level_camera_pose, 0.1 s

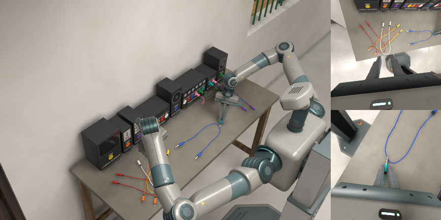R 367 1564 1564, -12 94 -32, -93 0 36, 13. L -15 1268 1043, 10 96 25, 66 -25 71, 34. Base. Camera 1580, 1 69 73, 100 -2 0
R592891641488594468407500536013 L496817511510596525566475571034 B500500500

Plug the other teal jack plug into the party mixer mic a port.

R593891644488594468407500536000
